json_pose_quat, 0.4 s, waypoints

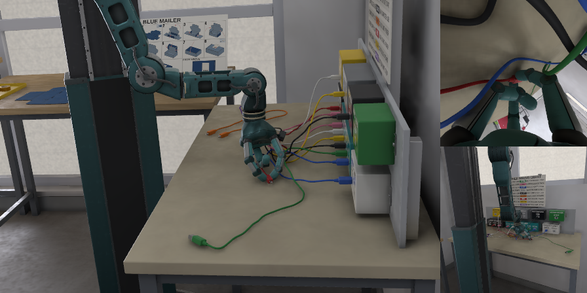R 222 346 9, 65 0 -76, 76 -1 65, 21, tips 0 29 107, 11 6 149, -12 7 150. Base. Camera 1477 -35 554, -92 20 -33, 23 97 -7
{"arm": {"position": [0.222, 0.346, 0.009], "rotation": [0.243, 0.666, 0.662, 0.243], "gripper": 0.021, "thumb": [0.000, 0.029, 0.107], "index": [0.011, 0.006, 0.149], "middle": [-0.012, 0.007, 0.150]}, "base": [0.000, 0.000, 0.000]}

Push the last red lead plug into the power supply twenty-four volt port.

{"arm": {"position": [0.223, 0.346, 0.009], "gripper": 0.007, "thumb": [0.000, 0.029, 0.105], "index": [-0.006, -0.003, 0.138], "middle": [0.005, -0.003, 0.138]}, "base": [0.000, 0.000, -0.001]}
